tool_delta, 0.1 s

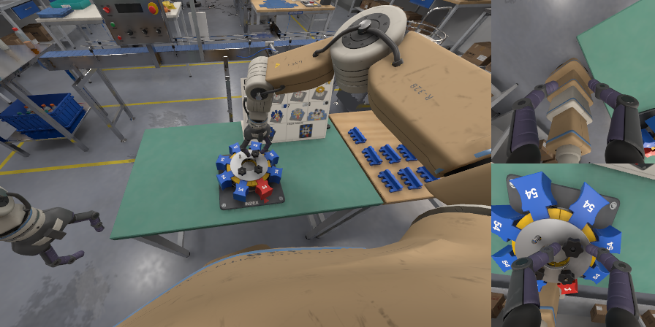R 40 504 411, 0 100 0, 96 0 27, 39, tips 0 -28 146, 0 28 146. L -410 468 84, 0 100 0, 29 0 96, 47, tips 0 32 146, 0 -32 146. Base. Head -17 54. Camera 621, 0 82 58, 100 0 0

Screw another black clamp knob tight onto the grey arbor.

R500500500500500458490t500505499i500496501 L500500500500500500501t500500500 E501500
